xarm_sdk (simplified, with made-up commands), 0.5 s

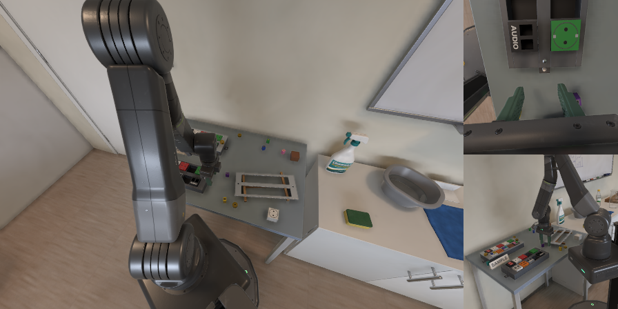R 255 -277 74, 0 1 -100, 53 -85 0, 52. Base. Head -43 50. Camera -113 -55 737, 47 -44 -76, -69 -73 0
arm.set_servo_cartesian([254.9, -276.7, 74.2, -179.8, -0.4, 32.0])
arm.set_gripper_position(400)
base.move(0.0, 0.0, 0.0)
head.move(-43.4, 49.8)

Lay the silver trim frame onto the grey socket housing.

arm.set_servo_cartesian([170.6, -359.9, 74.1, -179.9, 0.2, 36.0])
arm.set_gripper_position(246)
base.move(-0.1, 0.0, 0.0)
